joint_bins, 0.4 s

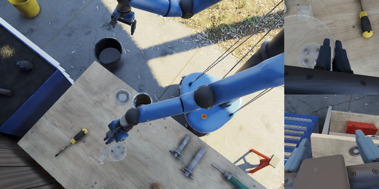R joints 1 44 74 2 -113 119, 679 -215 245, 10 3 -99, -87 48 -7, 94. L joints 6 46 38 -21 -43 -154, 819 344 131, 63 31 -71, 38 -92 -6, 10. Torso joints 818. Camera 660 481 1222, -3 -31 -95, -99 12 0

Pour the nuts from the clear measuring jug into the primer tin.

128 128 128 128 128 128 255 128 126 133 129 125 126 1 128
